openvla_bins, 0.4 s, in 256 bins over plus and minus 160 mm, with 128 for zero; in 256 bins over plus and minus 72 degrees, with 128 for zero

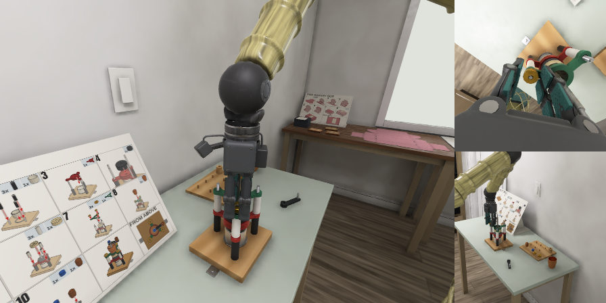R 22 110 433, -3 93 35, 14 -35 93, 35. Base. Camera 423, 3 -94 -35

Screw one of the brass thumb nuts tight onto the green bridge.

128 128 128 130 53 100 81 128 128 128
